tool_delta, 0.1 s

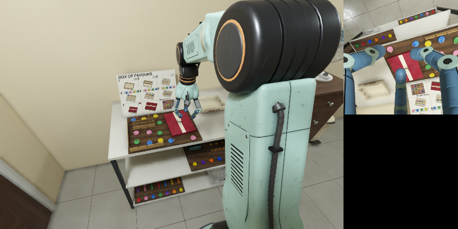R 61 439 521, 2 100 -1, -83 2 56, 39, tips 0 -34 147, 21 12 147, -21 12 147. Base. Camera 779, 0 65 76, 100 0 0

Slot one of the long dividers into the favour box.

R516562548498501525489t500513500i498498500m502498500 B500500500
